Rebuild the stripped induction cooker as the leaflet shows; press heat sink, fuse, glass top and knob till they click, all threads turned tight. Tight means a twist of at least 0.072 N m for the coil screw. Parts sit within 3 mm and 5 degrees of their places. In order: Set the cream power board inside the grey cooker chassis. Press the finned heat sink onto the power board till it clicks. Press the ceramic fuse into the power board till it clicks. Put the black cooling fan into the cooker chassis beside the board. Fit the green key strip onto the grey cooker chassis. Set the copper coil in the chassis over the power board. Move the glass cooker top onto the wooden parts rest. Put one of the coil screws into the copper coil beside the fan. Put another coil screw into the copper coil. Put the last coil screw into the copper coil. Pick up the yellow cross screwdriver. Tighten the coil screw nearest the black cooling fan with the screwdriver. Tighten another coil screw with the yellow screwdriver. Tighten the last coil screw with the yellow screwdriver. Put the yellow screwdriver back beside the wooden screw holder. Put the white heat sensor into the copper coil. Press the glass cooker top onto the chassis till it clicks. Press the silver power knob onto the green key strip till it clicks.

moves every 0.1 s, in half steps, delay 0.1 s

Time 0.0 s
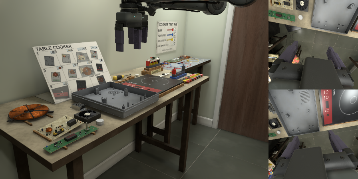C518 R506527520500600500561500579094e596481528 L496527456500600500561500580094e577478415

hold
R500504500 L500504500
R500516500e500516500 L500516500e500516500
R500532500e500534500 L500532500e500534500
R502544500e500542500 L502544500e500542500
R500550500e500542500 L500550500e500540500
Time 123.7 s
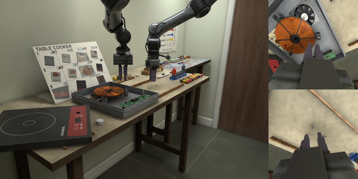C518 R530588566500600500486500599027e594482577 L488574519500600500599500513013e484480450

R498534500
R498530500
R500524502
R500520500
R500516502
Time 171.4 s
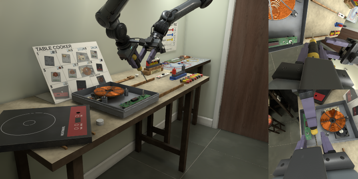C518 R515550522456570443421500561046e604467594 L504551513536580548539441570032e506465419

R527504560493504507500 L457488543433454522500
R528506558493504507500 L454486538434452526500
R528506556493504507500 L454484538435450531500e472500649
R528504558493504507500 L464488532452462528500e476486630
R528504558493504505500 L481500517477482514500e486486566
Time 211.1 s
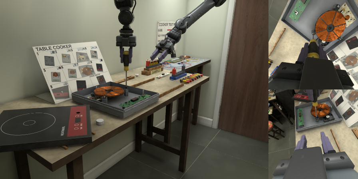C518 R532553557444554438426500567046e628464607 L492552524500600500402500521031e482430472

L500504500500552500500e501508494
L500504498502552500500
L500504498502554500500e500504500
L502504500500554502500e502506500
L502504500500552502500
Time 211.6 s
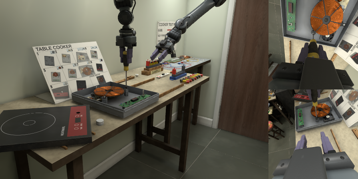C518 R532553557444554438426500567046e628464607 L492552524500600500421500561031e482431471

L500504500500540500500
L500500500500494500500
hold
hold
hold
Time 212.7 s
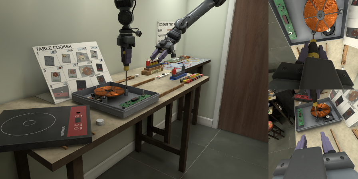C518 R532553558443554438426500567046e628464607 L492552524500600500451500587031e482429474

L500504500
L500504500500506502500
hold
L500504498
hold
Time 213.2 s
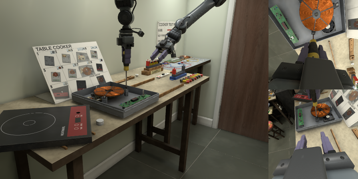C518 R532553557444554438426500567046e628464607 L492552524501600500465500594031e482427475

hold
L500500500500496500500
L500498500500488500500
L500492500
L500486500500496500500
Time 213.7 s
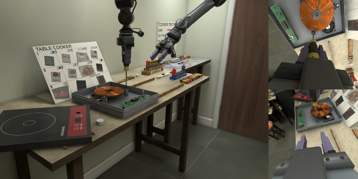C518 R532553557444554438426500567046e628464607 L492552524500600500461500592031e482428474

L500484500
L500486500
L498490500
hold
L500500500
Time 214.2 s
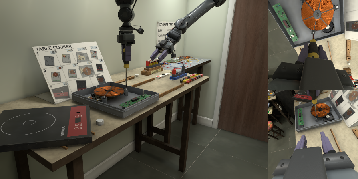C518 R532553558444554438426500567046e628464607 L492549524500600500460500591031e481425473

hold
R496500501 L500496502500498500500
R473500503 L489474502500488500500
R448500505 L477454502500472500500
R436498506 L473464501500438500500
R438500507 L481486503500404500500
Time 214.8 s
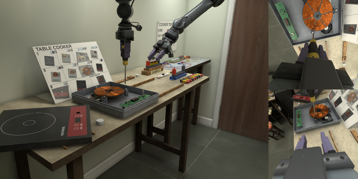C518 R526553558443554438426500567046e623464605 L489544524500600501450500587031e480423471

R440500507 L486498501500392500500
R438500507 L481498503500390500500
R435500508 L477498504500390500500
R440500507 L475498503500390500500
R440500507 L475500503500390500500e504520491
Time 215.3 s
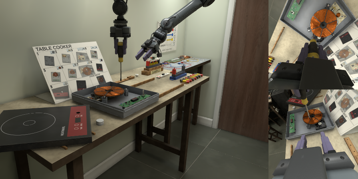C518 R508553560444554438426500567046e606465599 L484541525500600500400500505031e480429465

R442500507 L475500503500390498500e503516493
R465500504 L473498503500390498500
R490500500 L473500501498390500500
L477502504498390500500
L475500505500390500500
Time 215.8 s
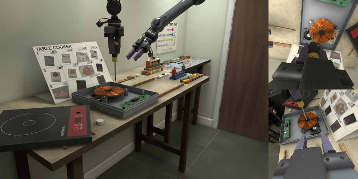C518 R497553561444554438426500567046e594463591 L476541526501600500448501415031e481435462

L471498503500390500500
L473500501500390500500
R500500500 L475500503500390500500
L473500503498390500500
L473500505498390500500
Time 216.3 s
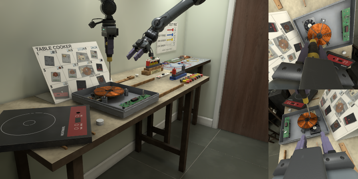C518 R497553562444554438426500567046e594463591 L468541527501600501559500419031e485442462

L475500505498390500500
L475500503500390500500
L473500503500390500500e508508512
L473500503500390500500
L475498503500390500500
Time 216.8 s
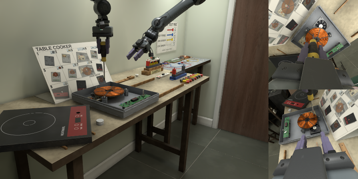C518 R497553561444554438426500567046e594463591 L461541528501600500599499513031e487446465

L479502502498390500500
L479500504498390500500
L481502503500390500500
L482506501500396500500
L479522502500422500500
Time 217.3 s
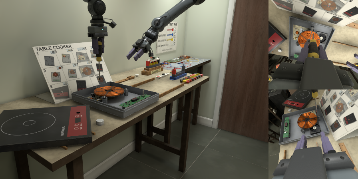C518 R497553562444554438426500567046e594463591 L455542529501600500546499589031e490449469

L477538506500452500500
L485534503500478500500
L496520501
L498508500
hold
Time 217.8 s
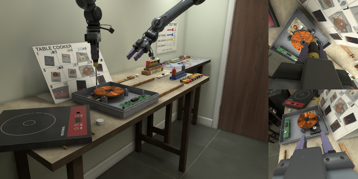C518 R497553561444554438426500567046e594463591 L451549529501600500506500600031e493450477

hold
hold
L500504500
L500508500
L500512500500508500500
L498512500500522500500
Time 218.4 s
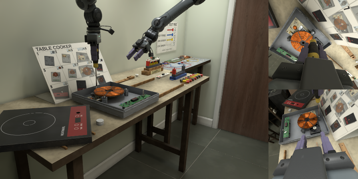C518 R497553562444554438426500567046e594463591 L451551529501600500507499600031e494450478

L500508500500558500500
L502508500500594502500
L502506500500612502500
L500506498500614500500
L500506498500614502500
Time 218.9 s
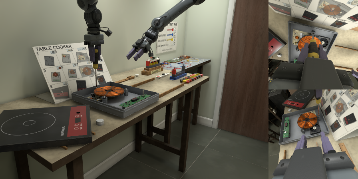C518 R497553562444554438426500567046e594463591 L451551529501600500574499568031e494447482

L502506498500616502500
L500506498500616502500
L500506498500614502500e490486500
L498506498500614502500
L498506500500616502500
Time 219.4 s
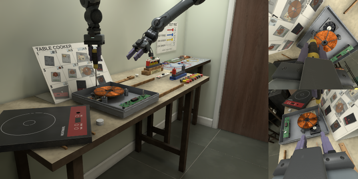C518 R497553561444554438426500567046e594463591 L451551529501600499597499476031e493445482

L500506500502614502500
L500506500502614502500
L500506500502616502500
L500506500502616502500
L500506500502616502500
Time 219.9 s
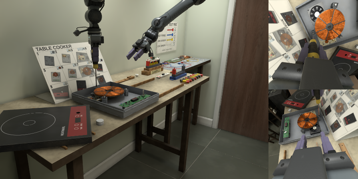C518 R497553562444554438426500567046e594463591 L451551529500600500511500401031e490439482

L500506502502614502500
L500506502500614502500
L502506500500616502500
L502506500502616502500e496494497
L500506498502614502500e497506493
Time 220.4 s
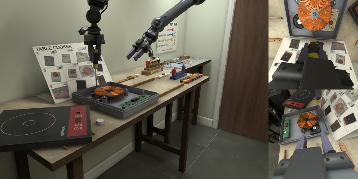C518 R497553562444554438426500567046e594463591 L451552529500600500423500437031e489435484

L500506498500614500500e502504498
L500506498500608500500e502502500
L500506498500566502500
L500506498500522502500
hold
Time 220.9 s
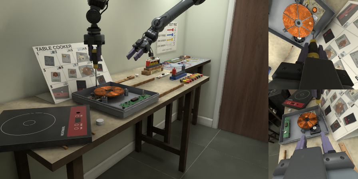C518 R497553562444554438426500567046e594463591 L451552529500600500403500526031e489435484

hold
L500498498500496502500
L500492498500486502500
L498490500500446500500
L498494502500404500500
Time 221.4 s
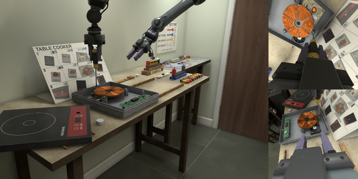C518 R497553561444554438426500567046e594463591 L451551529500600500401500516031e488435482

L502500500500388500500
L502502498500386500500
L498500498500386500500
L500500500500386500500
L500500500500386500500
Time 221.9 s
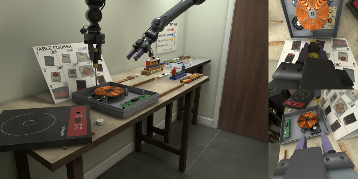C518 R497553562444554438426500567046e594463591 L451550529500600500431500428031e489439481

L500500500500386500500
L500500502500386500500
L502500500500386500500
L502500500500386500500
L498500500500384500500
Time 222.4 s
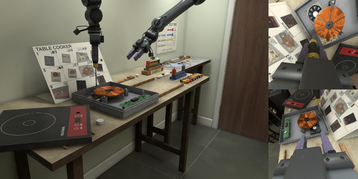C518 R497553562444554438426500567046e594463591 L451550529500600500544500410031e491445479

L500500502500386500500
L500500500500386500500
L500500498500386500500
L500498500500386500500
L500500500500386500500
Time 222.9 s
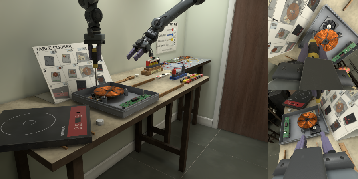C518 R497553561444554438426500567046e594463591 L451550529500600500600500499031e493449478

L500500500500386500500
L500500500500384500500
L500500502502386500500
L500500500502386500500
L498500498500394500500
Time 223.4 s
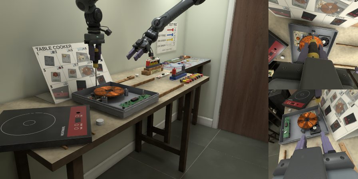C518 R497553562444554438426500567046e594463591 L451550529500600500545500589031e495454475

L498500502500434500500
L500500502500478500500
hold
hold
L500506500500508500500
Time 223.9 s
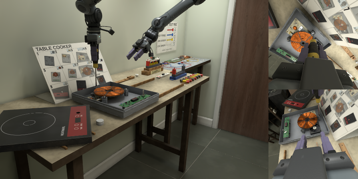C518 R497553562444554438426500567046e594463591 L451550529500600500506500600031e496455475

L502512500498522498500
L502508500498560498500
L500506500500596500500
L500504498500610500500
L502504498500614502500
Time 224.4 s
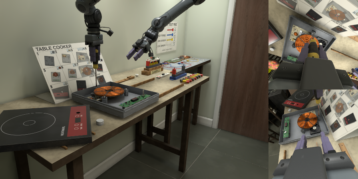C518 R497553562444554438426500567046e594463591 L451552529501600500548500588031e496452479

L500504498500616502500
L500504498500616500500
L500504500500614500500e494484509
L500504500500614502500
L500504500500616502500
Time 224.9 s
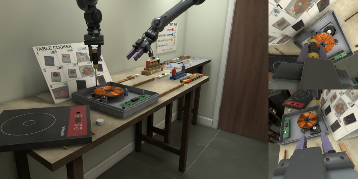C518 R497553561444554438426500567046e594463591 L451552529501600499599499486031e494448481

L498504500500616502500
L498504500502614502500
L500504500502614502500
L500504500502614502500
L500504502500614502500
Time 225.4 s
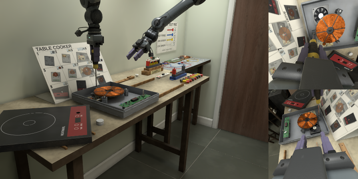C518 R497553561444554438426500567046e594463591 L451552529500600500532500405031e492445480

L500504502500616502500
L500504502502616502500
L500504500502616500500
L500504500500614500500
L502504502500614502500
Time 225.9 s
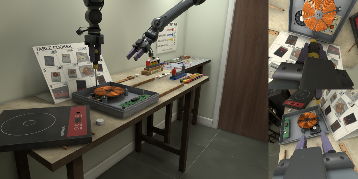C518 R497553561444554438426500567046e594463591 L451552529500600500438500421031e490441481

L502504500502614502500
L500504500502614500500
L500504500500608500500
L502504500500566502500
L502504500500522502500
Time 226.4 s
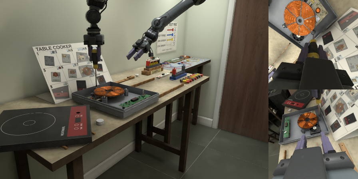C518 R497553562444554438426500567046e594463591 L451552529501600500403501523031e488436483

hold
hold
L500498500500496502500
L500492500500484502500
L500492500500444500500
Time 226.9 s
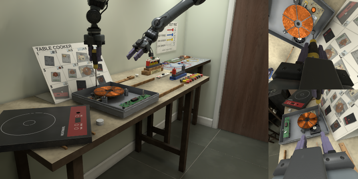C518 R497553562444554438426500567046e594463591 L451551529500600500403500524031e488435483

L500496500500404500500
L500500498500388500500
R500500500 L500500500500386500500
L498500500500386500500
L500500500500386500500
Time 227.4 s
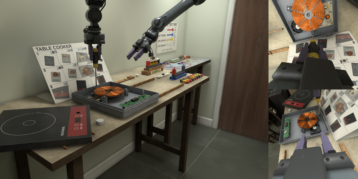C518 R497553562444554438426500567046e594463591 L451550529500600500417500445031e489439481

L500500500500386500500
L500500500500386500500
L502500500500386500500
L500500500500386500500
L500500500500386500500
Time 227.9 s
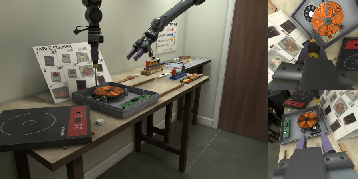C518 R497553562444554438426500567046e594463591 L451551529500600500512500401031e491444479

L500500502500386500500
L500500500500386500500
L500500500500386500500
L500498500500386500500
L500500500500386500500e504506499
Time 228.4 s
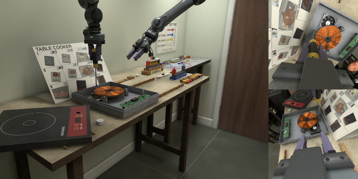C518 R497553562444554438426500567046e594463591 L451551529500600500597500477031e493449478

L500500500500386500500
L500498500500386500500
L500500498500384500500
L500500500500384500500
L500500502500386500500
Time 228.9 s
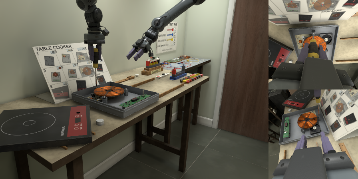C518 R497553561444554438426500567046e594463591 L451550529500600500572500570031e494451477

L500500502500394500500
L500500500500434500500
hold
L500500500
L500500500500500500500
